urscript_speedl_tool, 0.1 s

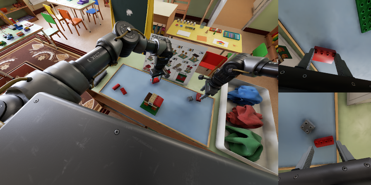R 456 593 325, 0 100 0, 35 0 94, 63. L 134 604 461, 0 100 0, -93 0 -36, 56. Base. Camera 665, 0 87 49, 100 0 0

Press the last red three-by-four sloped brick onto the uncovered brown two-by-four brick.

speedl(in_tool([0.000, 0.000, 0.000, 0.00, 0.00, 0.00]), a=5) # right
rq_move(110) # right
speedl(in_tool([0.104, 0.104, -0.134, 0.00, -0.01, -0.46]), a=5) # left
rq_move(147) # left
set_base([0.000, 0.000, 0.00])
